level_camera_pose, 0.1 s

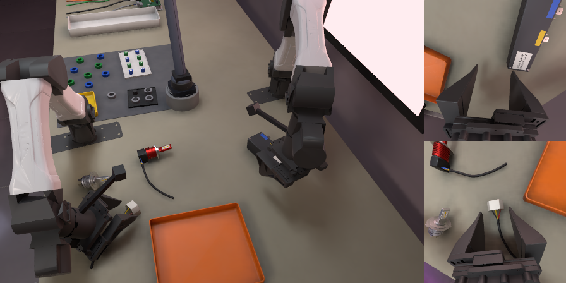R -188 674 485, 40 79 46, 72 3 -69, 54. L 147 637 584, -7 100 2, 85 5 53, 68. Camera 699, 0 69 72, 100 -1 0
R453668371540579546572503431054 L537659396493600502585505553068

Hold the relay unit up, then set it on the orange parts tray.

R454670372541579545571503430054 L540661402493599507583502555068
